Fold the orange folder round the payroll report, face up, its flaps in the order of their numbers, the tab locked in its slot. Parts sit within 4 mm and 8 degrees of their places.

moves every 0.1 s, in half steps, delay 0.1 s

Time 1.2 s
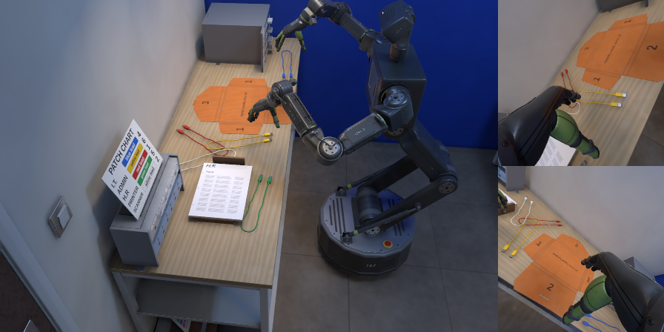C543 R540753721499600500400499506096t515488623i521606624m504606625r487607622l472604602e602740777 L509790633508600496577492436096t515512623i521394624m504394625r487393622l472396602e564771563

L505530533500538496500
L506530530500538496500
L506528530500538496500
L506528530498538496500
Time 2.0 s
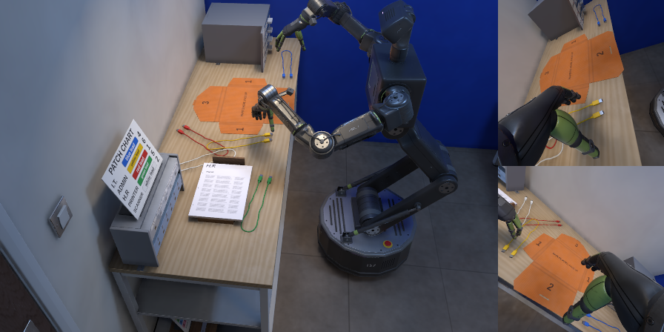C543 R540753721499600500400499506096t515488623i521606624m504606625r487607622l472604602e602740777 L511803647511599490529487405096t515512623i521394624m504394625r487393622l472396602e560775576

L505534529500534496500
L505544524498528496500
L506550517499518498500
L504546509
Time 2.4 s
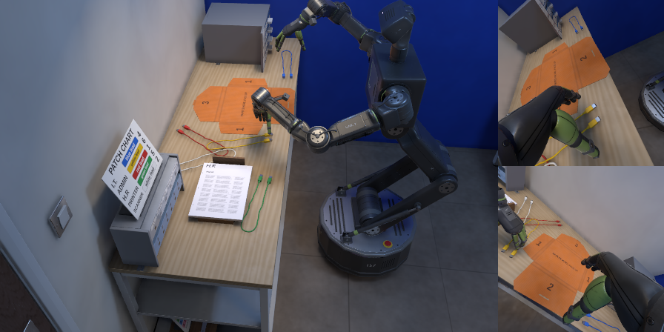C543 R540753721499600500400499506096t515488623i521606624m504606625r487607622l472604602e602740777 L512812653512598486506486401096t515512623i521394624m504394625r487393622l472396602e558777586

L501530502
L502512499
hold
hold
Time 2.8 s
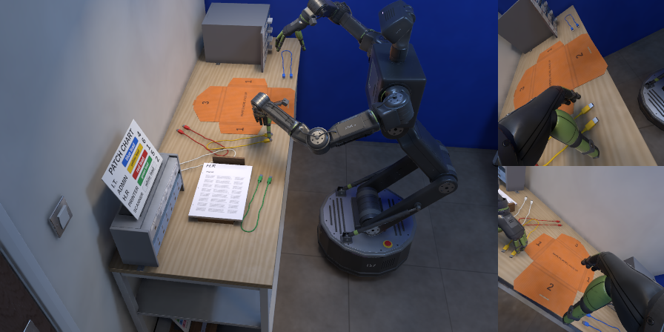C543 R540753721499600500400499506096t515488623i521606624m504606625r487607622l472604602e602740777 L512818654511598486505486401096t515512623i521394624m504394625r487393622l472396602e559780587

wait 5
L503496496
hold
L503496496
hold
hold
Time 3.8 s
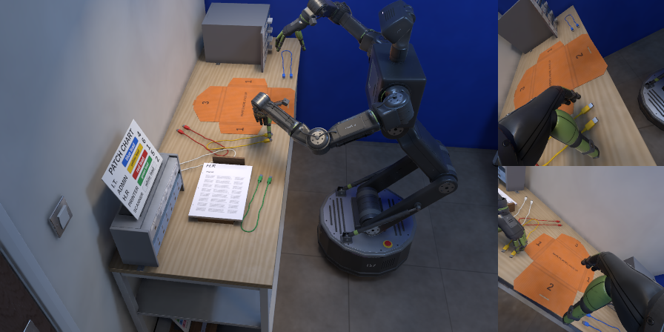C543 R540753721499600500400499506096t515488623i521606624m504606625r487607622l472604602e602740777 L512818654511598487505486401096t515512623i521394624m504394625r487393622l472396602e559780587

L502500499
L506514499
L511532499
L513546498
L512548497500498500500
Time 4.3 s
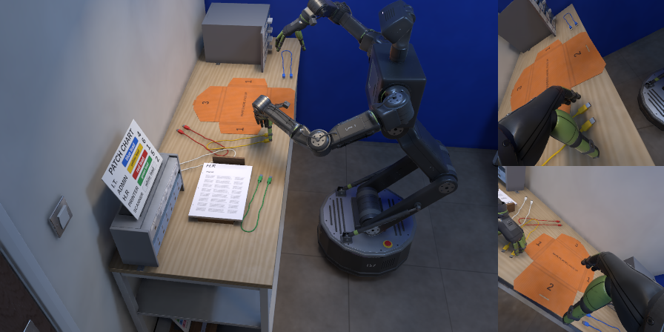C543 R540753721499600500400499506096t515488623i521606624m504606625r487607622l472604602e602740777 L513822654511598487505486401096t515512623i521394624m504394625r487393622l472396602e559782587

L507538488
L503522479e506506484
L499508470
L497504461500500500500
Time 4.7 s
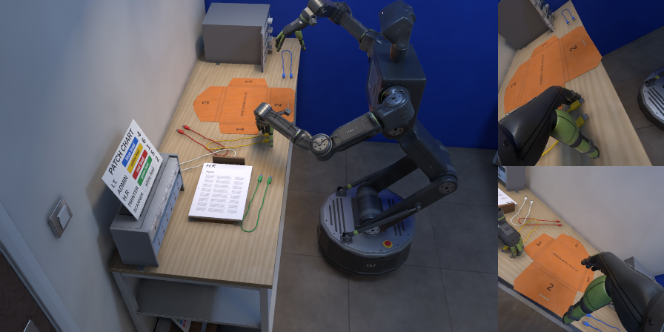C543 R540753721499600500400499506096t515488623i521606624m504606625r487607622l472604602e602740777 L514829652511599487506487401096t515512623i521394624m504391624r487393622l472396602e561785585

L497504457m499504501
L498502459
L499502465m499505501
L499502471m500506502
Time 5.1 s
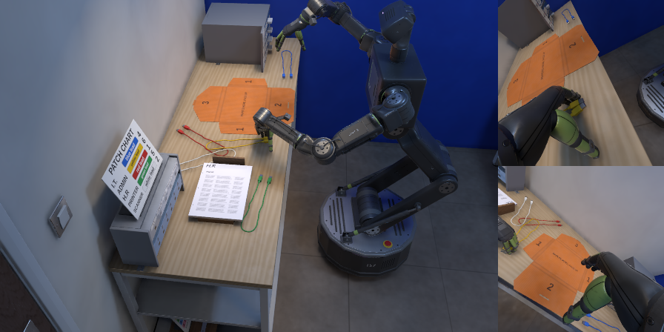C543 R540753721499600500400499506096t515488623i521606624m504606625r487607622l472604602e602740777 L513829644511599488506488401096t515512623i521394624m504391624r487393622l472396602e563786579

L502502481
Lm500506502
hold
hold
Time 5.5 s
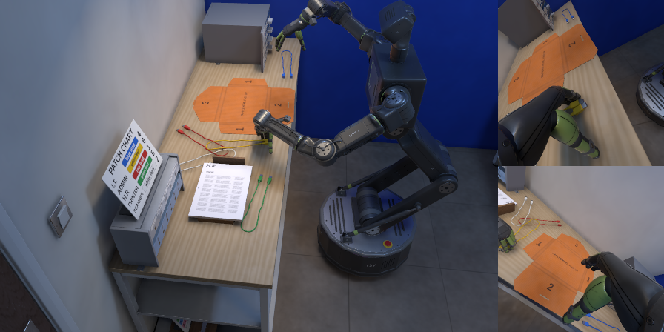C543 R540753721499600500400499506096t515488623i521606624m504606625r487607622l472604602e602740777 L513829641511599488506488401096t515512623i521394624m504392625r487393622l472396602e563786577

Lm500506501
Rt500501500i500499500m500499500r500499500l500499500
Rt500512501i500488501m500488500r500488500l500491505 L502498499
Rt500511501i500487501l500492504 L504488503
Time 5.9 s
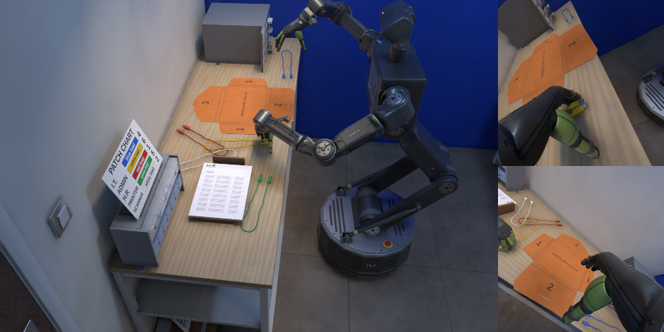C543 R540753721499600500400499506096t515489623i521604625m504606625r487606622l472603603e602740777 L513829641511599488506488401096t515512623i521394624m504394625r487393622l472396602e563786577

Rt500514501i500487501m500488500r500489500 L504466505
Rt500513500i500488500m500488500r500488500l501489503 L504440505498498501500m500498500
Rt500512500i500489500m500488500r500488500l500487502 L511430490502488504500m500496499
Rt500512500i500490500m500488500r500488500l500487501 L518436469503478505500
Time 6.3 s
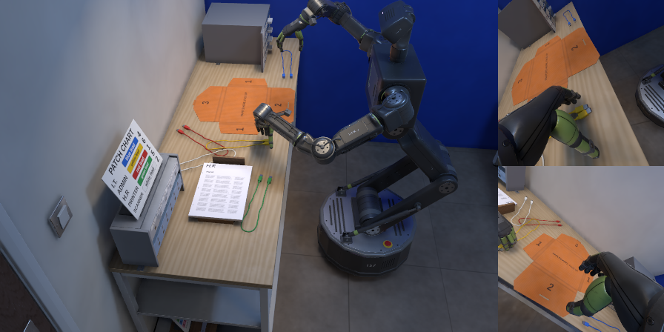C543 R540753721499600500400499506065t515507625i521586626m504588625r488589622l473588609e602740777 L513821642511599487507486401096t515512623i521394624m504397626r487393622l472396602e562783577

Rt500511500i500489500m500488500r500488500 L523446451503470507500
Rt500510500i500488500m500488500r500488500l500492499 L527450445503466507500m500499500
Rt500509500i500494500m500495500r500495500l500497500 L529452446505462506500e537488424
Rt500502500i500495500m500495500r500495500l500496500 L529452446505462506500
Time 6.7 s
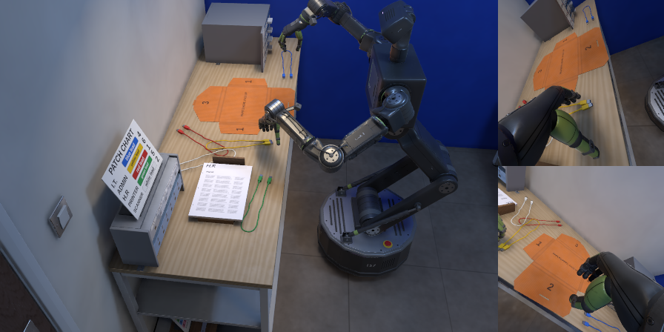C543 R540753720499600500400499506038t515520624i521572626m504573625r488574622l473575609e602740777 L518809633508599492530490405096t515512623i521394624m504394625r487393622l472396602e567782564

Rt500503500m500497500r500497500l500497500 L528452444503464507500
Rt500502499i500496499m500498499 L529452446503464507500
Rt501512498i500493499m500497499 L529452446504464509500
Rt500501500i500501500m500499500 L529452446504464509500
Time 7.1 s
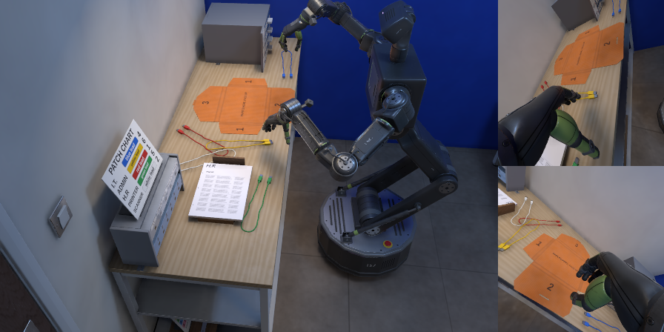C543 R540753721499600500400499506030t515524624i521568625m504570625r488570622l473572609e602740777 L524799621504600497556495417096t515512623i521394624m504394625r487393622l472396602e576778549

L529452446503462507500
Ri500504500 L529452446505462506500
Ri500501500 L528452447505464506500
L528452447503464507500
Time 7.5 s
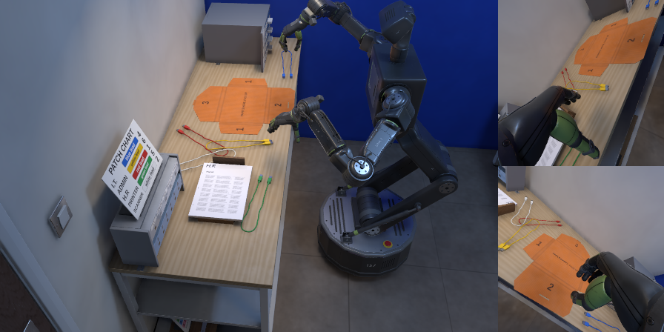C543 R540753720499600500400499506029t515525624i521569625m504569625r488570622l473572609e602740777 L530789610498600501576502436096t515512623i521394624m504394625r487393622l472396602e586773538

L529452446503464507500
L530454448504464509500
L530454448504464509500
L530452448503464507500
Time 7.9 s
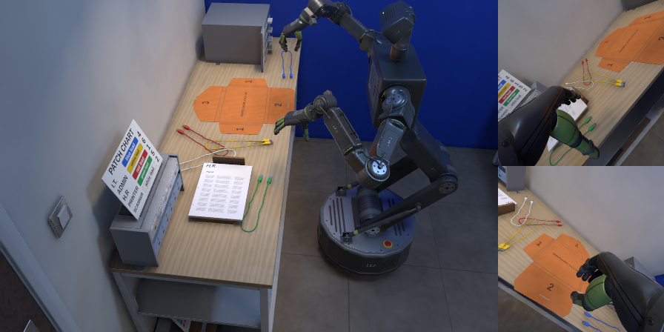C543 R540753720499600500400499506030t515524624i521569625m504569625r488570622l473572609e602740777 L535779599491600502591509459096t515512623i521394624m504394625r487393622l472396602e596767529

L530452448503464507500
L528452448503464507500
L525458455503468507500
L521468465503476505500
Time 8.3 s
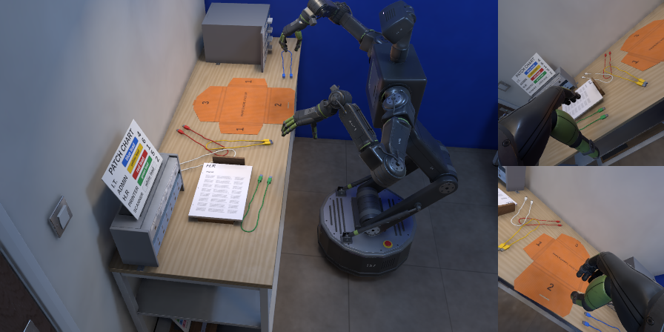C543 R540753720499600500400499506030t515524624i521569625m504569625r488570622l473572609e602740777 L541769587484599502598516485096t515512623i521394624m504394625r487393622l472396602e606759524

L513480480501486502500
L505492493
hold
L500500500500500500500
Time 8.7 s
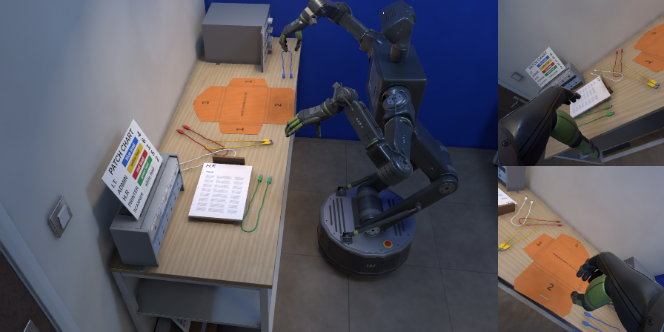C543 R540753720499600500400499506030t515524624i521569625m504569625r488570622l473572609e602740777 L543766584483599501598517493096t515512623i521394624m504394625r487393622l472396602e611756522

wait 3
R503498501 L503498501
R504496500 L504498503
hold
hold
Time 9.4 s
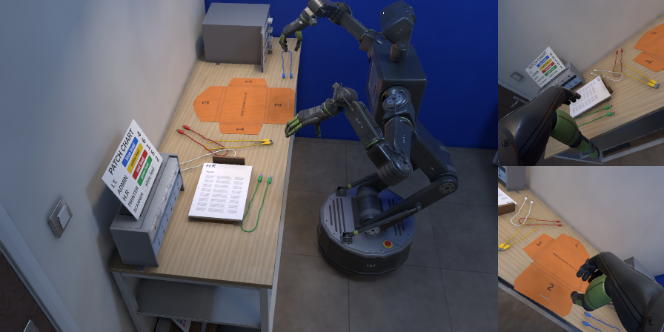C543 R540753720499600500400499506030t515524624i521569625m504569625r488570622l473572609e602740777 L543766584483599501598517494096t515512623i521394624m504394625r487393622l472396602e611756522

hold
B500502500
B500507499
B500515498
B500523498
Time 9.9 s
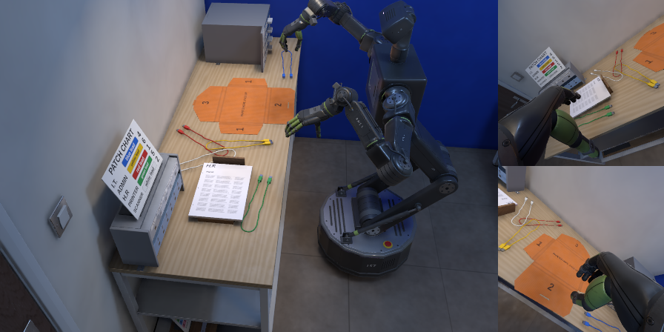C543 R540753720499600500400499506030t515524624i521569625m504569625r488570622l473572609e602740776 L543766583483599501598517493096t515512623i521394624m504394625r487393622l472396602e610756521

B501530497
B501536496
R501498497 B501542495
B500548495
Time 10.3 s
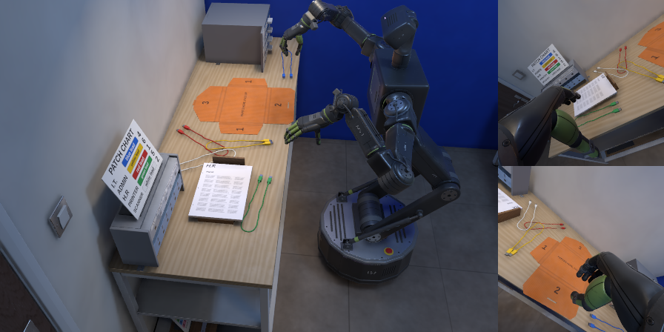C543 R540753710499600500400499507030t515524624i521569625m504569625r488570622l473572609e601740764 L541766574483599501598517493096t515512623i521394624m504394625r487393622l472396602e609756509

L502498499 B501553494
B501557494
B501560494
B501563494
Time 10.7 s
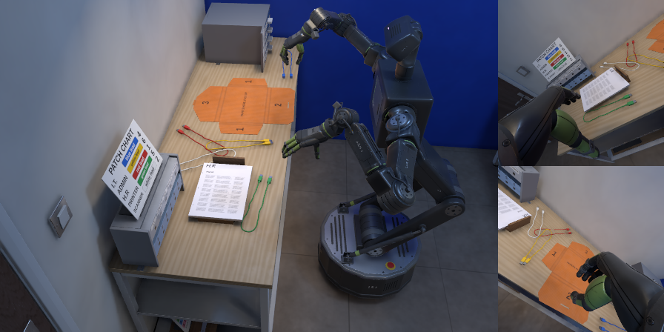C543 R539753688499600500400499509030t515524624i521569625m504569625r488570622l473572609e602740743 L538766552483598502598517491096t515512623i521394624m504394625r487393622l472396602e604756488

B501565493
B501566492
B501567492
B501566493
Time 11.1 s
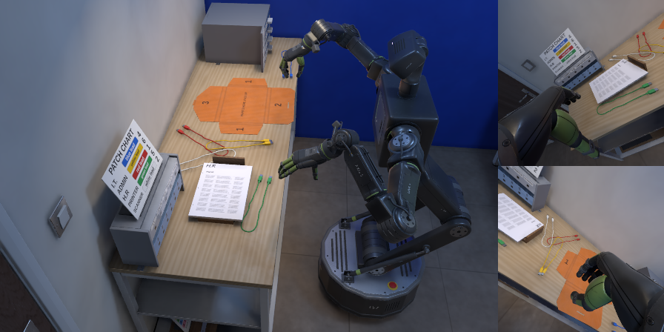C543 R537753662499600500401499511030t515524624i521569625m504569625r488570622l473572609e601740716 L533766526483599502598517489096t515512623i521394624m504394625r487393622l472396602e598756461

B501565494
B501562494
B501559493
B501555494
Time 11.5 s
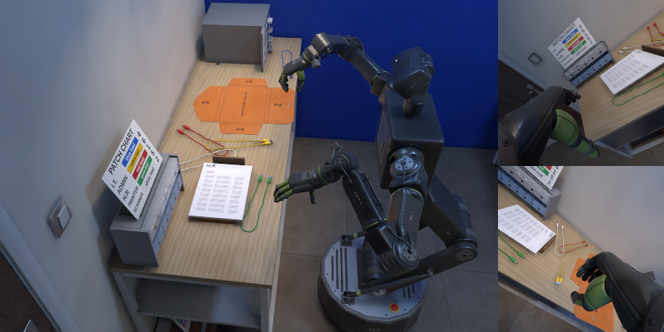C543 R535753636499600500401499513030t515524624i521569625m504569625r488570622l473572609e600740689 L528767500483599503598517487096t515512623i521394624m504394625r487393622l472396602e592756434

B501551494
B501545495
B501540496
B501533497
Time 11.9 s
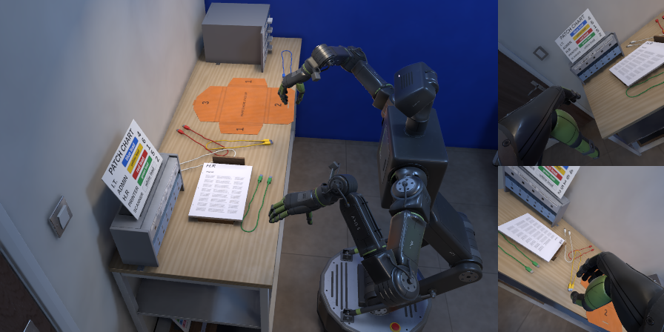C543 R533753618499600500401499515030t515524624i521569625m504569625r488570622l473572609e599740668 L524767482483599503597517485096t515512623i521394624m504394625r487393622l472396602e586756413

B501527497
B500519498
B500512499
hold
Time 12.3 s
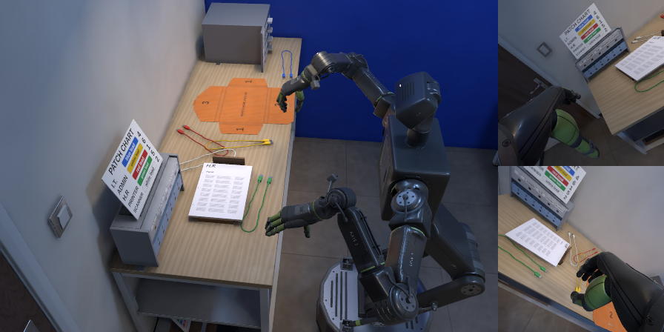C543 R531753605499600500401499516030t515524624i521569625m504569625r488570622l473572609e598740656 L521767469483599503597517484096t515512623i521394624m504394625r487393622l472396602e582756402

hold
hold
hold
hold
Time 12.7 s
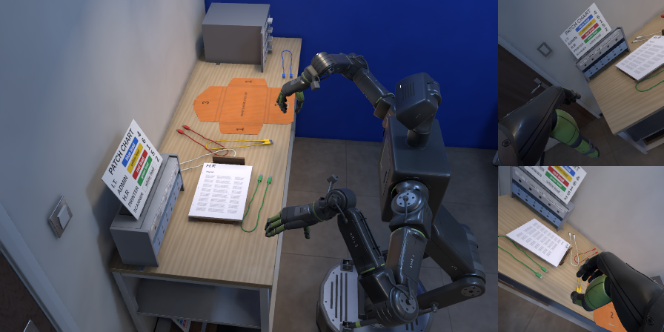C543 R531753605499600500401499516030t515524624i521569625m504569625r488570622l473572609e598740655 L521766469483598503597517484096t515512623i521394624m504394625r487393622l472396602e582756401

hold
hold
hold
hold
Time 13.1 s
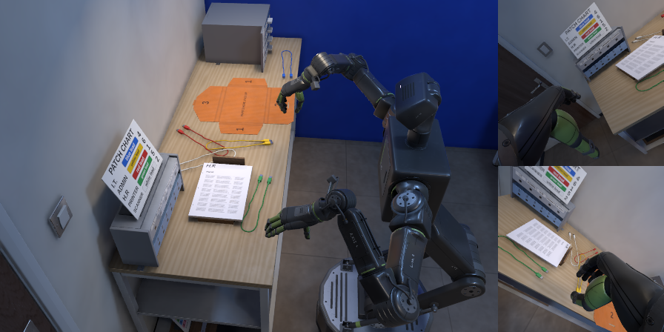C543 R531753604499600500401499516030t515524624i521569625m504569625r488570622l473572609e598740655 L520766468483599503597517484096t515512623i521394624m504394625r487393622l472396602e582756401

hold
R500500496498500501500
R499502489492502502500
R498502481486502502500
R496504473480504501500
R494506465474506501500e500502500
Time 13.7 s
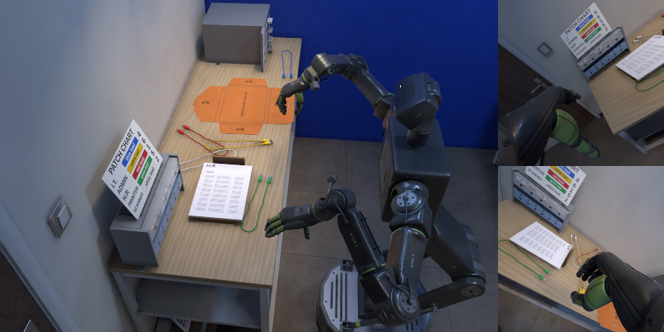C543 R531754603499600496401499516030t515524624i521569625m504569625r488570622l473572609e598741655 L521766468483599503597517484096t515512623i521394624m504394625r487393622l472396602e582756401

R492506455468508502500e500502500
R491504449462508500500e498508501
R493504444457510499500e498510501
R494502436451512495500e498510501
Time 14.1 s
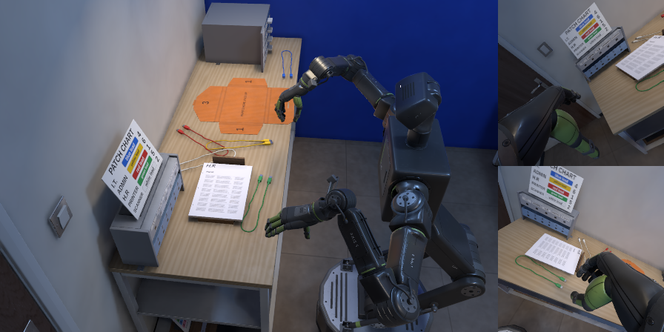C543 R529755592497596472402503521030t515524624i521569625m504569625r488570622l473572609e597742655 L521766468483599503597517484096t515512623i521394624m504394625r487393622l472396602e582756401

R496498433445514491500e498512501
R497494430438516488500e498514501
R498486428432518484500e498516501
R501480428428520479500e501514502
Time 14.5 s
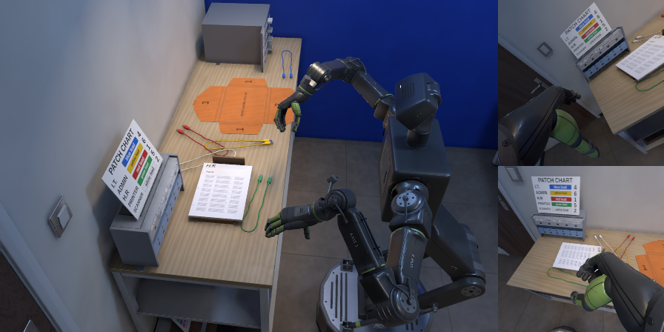C543 R527754576497577437405519527030t515524624i521569625m504569625r488570622l473572609e596744655 L520766468483599503597517484096t515512623i521394624m504394625r487393622l472396602e582756401

R503474432424520472500e501514502
R501468437421522465500e498516501
R500462445417522458500e498518501
R499458452412522451500e497520499
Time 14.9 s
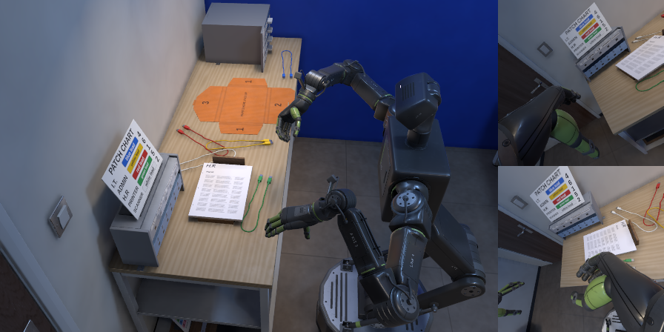C543 R527748560496533406416551521030t515524624i521569625m504569625r488570622l473572609e596748655 L520766468483599503597517484096t515512623i521394624m504394625r487393622l472396602e582756401

R495454462409520446500e497522499
R491452473409518440500e496520500
R488452484406516434500e498516501
R483456493404512431500e494514496
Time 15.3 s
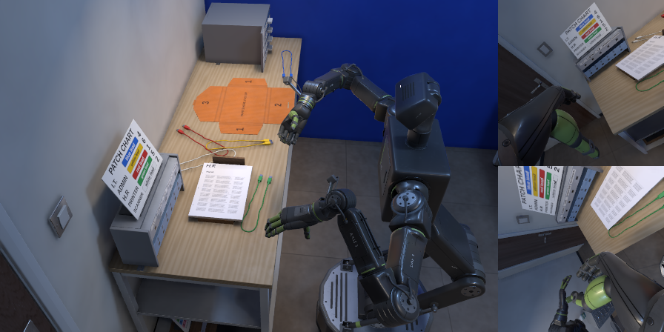C543 R525736551482471406444582485030t515524624i521569625m504569625r488570622l473572609e595752655 L520766468483599503597517484096t515512623i521394624m504394625r487393622l472396602e582756401

R479460502403508427500e491516495
R472464507401506424500e485516492
R469472510400502422500e479516488
R468482511400496422500e475516485
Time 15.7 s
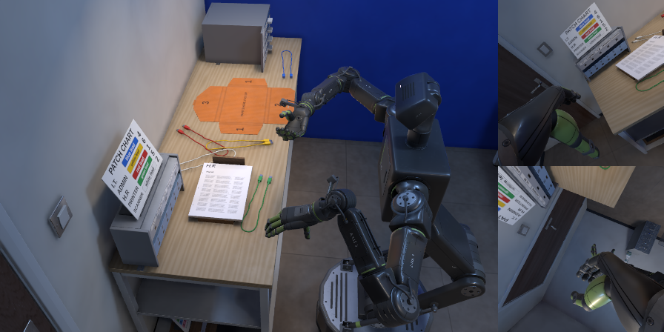C543 R518726552449433446485569429030t515524624i521569625m504569625r488570622l473572609e593755654 L521766468483599503597517484096t515512623i521394624m504394625r487393622l472396602e582756401

R463498516403496423500e475512485
R466506512403496429500e472508483
R465520510409498431500e467504478 Le502496499
R467530509412500434500e468504480
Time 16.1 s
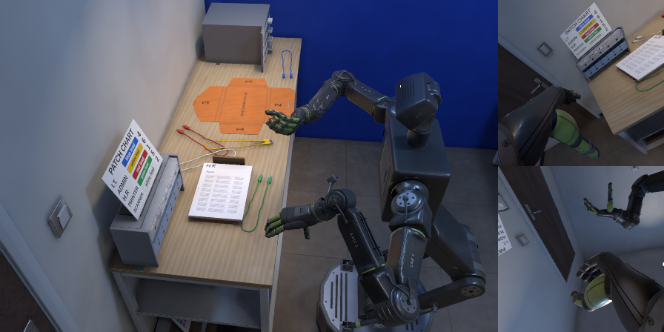C543 R509725557415449490510503401030t515524624i521569625m504569625r488570622l473572609e587757650 L520766468483599503597517484096t515512623i521394624m504394625r487393622l472396602e583756401

R470542508417502438500e466502476 Le496504502
R477546507421504443500e468500475
R479556508426506447500e471500476 Le495506503
R486556509432510451500e473500475
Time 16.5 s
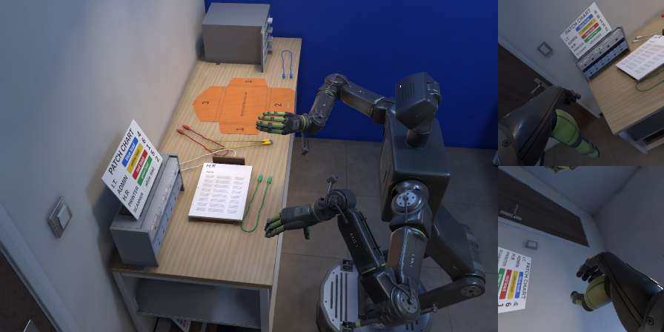C543 R501736559401494509496442419030t515524624i521569625m504569625r488570622l473572609e580757645 L520767468483599503597517484096t515512623i521394624m504394625r487393622l472396602e583756401

R492560511438514454500e473500475 Le498504501
R498558510443518461500e473498475
R503560510449518464500e476496478
R505552511456520468500e478496477
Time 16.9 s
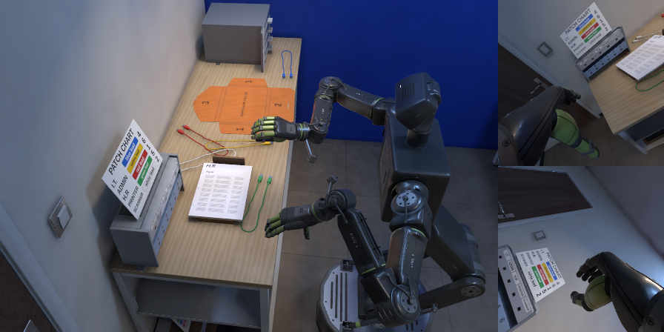C543 R499751561406532512466417456030t515524624i521569625m504569625r488570622l473572609e574758641 L521767468483599503597517484096t515512623i521394624m504394625r487393622l472396602e583756401

R508552512460520473500e481500478
R511544513467520478500e482498482 Le498504501
R512540512473518482500e485500483
R514532511477516484500e488498484
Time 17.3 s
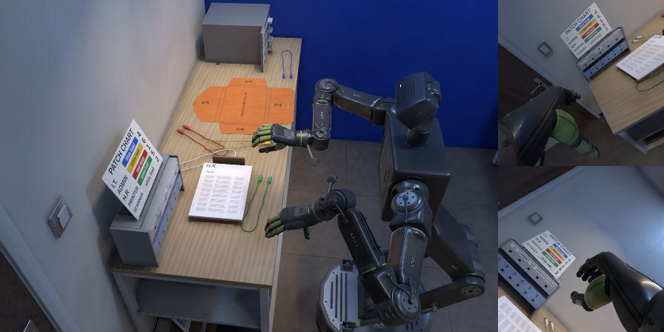C543 R500763563416553511446417488030t515524624i521569625m504569625r488570622l473572609e571757637 L520767468483599503597517484096t515512623i521394624m504394625r487393622l472396602e583756400

R511524510481514489500e490496489
R511520508487512491500e491496491
R508516507492510493500e493500495
R507506505494506496500e496498497
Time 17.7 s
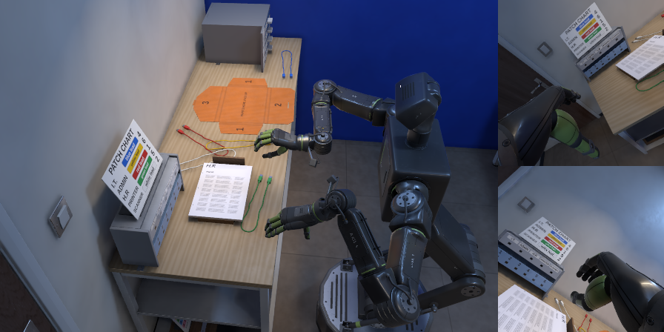C543 R503770564423562511438422506030t515524624i521569625m504569625r488570622l473572609e568757634 L520767468483599503597517484096t515512623i521394624m504394625r487393622l472396602e582756401

R504502503
hold
hold
hold
R504516503
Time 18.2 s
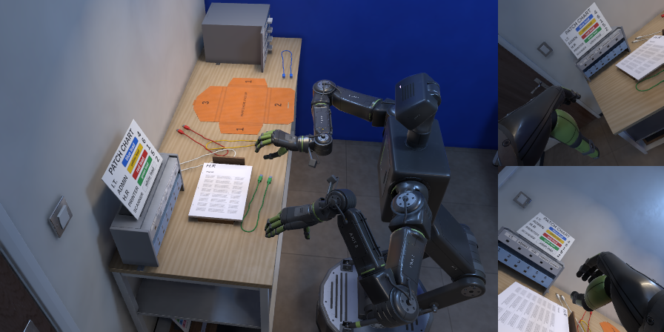C543 R503771565424564511437423510030t515524624i521569625m504569625r488570622l473572609e568757634 L520766468483599503597517484096t515512623i521394624m504394625r487393622l472396602e582756401

R504538503
R504564503
R504582503500500500500e503544492
R504594503e503542492
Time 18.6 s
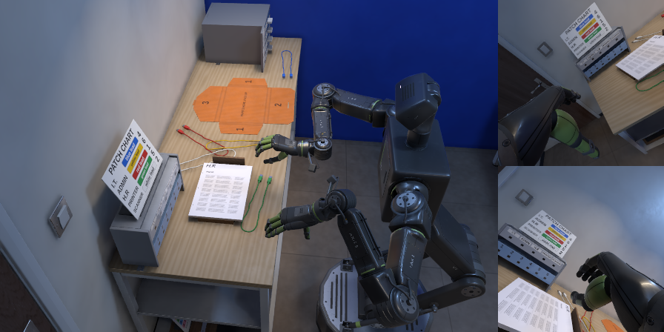C543 R503779565424564511437423509030t515524624i521569625m504569625r488570622l473572609e568762634 L520766468483599503597517484096t515512623i521394624m504394625r487393622l472396602e582756401

R504592503
R504572503
R504548503
R503524501
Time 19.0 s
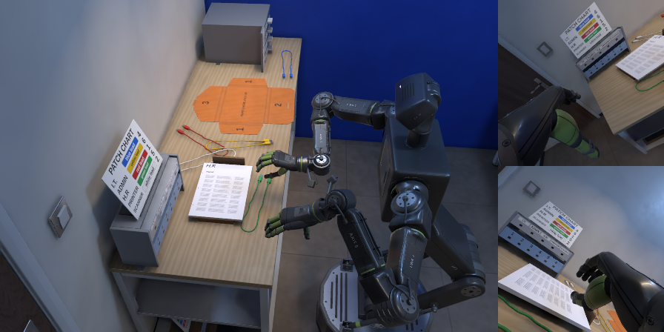C543 R503798565424564511437423509030t515524624i521569625m504569625r488570622l473572609e569771632 L520767468483599503597517484096t515512623i521394624m504394625r487393622l472396602e582756401

hold
R501498502
hold
hold
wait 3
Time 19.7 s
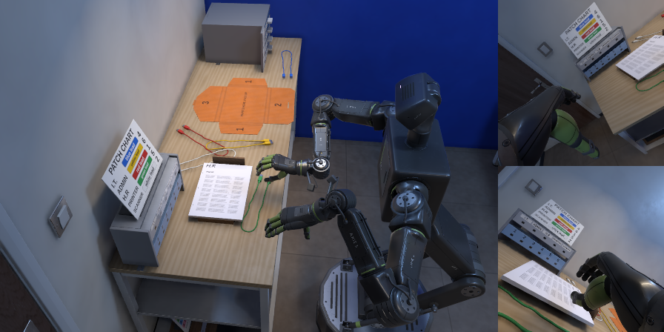C543 R503801565424564511436423509030t515524624i521569625m504569625r488570622l473572609e570773632 L520766468483599503597517484096t515512623i521394624m504394625r487393622l472396602e582756401

R495514503
R487532504e498510492
R478554506e498520487
R470570508500500500500e499528485
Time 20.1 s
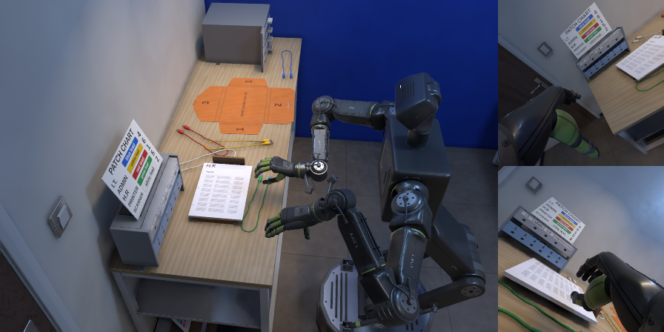C543 R501806566424564511437423509030t515524624i521569625m504569625r488570622l473572609e570774631 L520766468483599503597517484096t515512623i521394624m504394625r487393622l472396602e582756401

R467578509e499534480
R467572509e498532479
R464552508e495520480
R462532509e492508484
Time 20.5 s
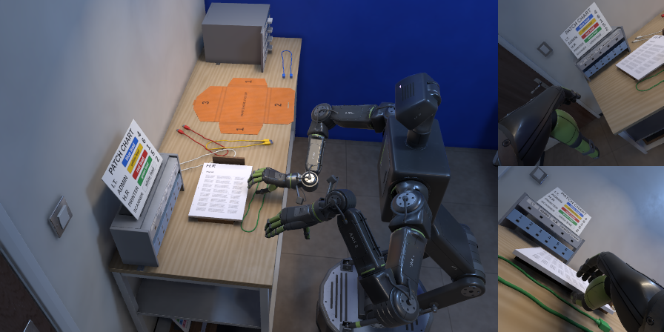C543 R493822567424564512436423509030t515524624i521569625m504569625r488570622l473572609e569781627 L520767468483599503597517484096t515512623i521394624m504394625r487393622l472396602e582756401

R460514508
R461504508
R471498505
R482496504
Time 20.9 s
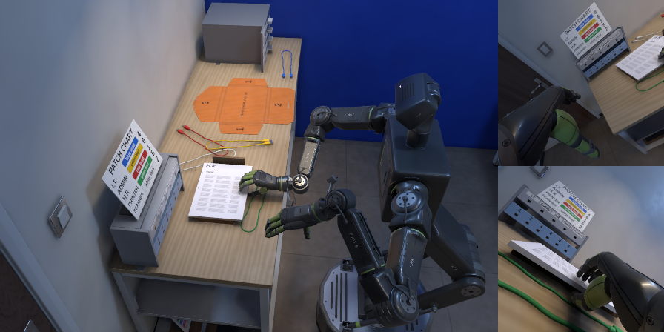C543 R484826569424564512436423509030t515524624i521569625m504569625r488570622l473572609e568782624 L520766468483599503597517484096t515512623i521394624m504394625r487393622l472396602e582756401

R491496504
hold
hold
Rt500505500i500495500m500495500r500495500l500495500
hold
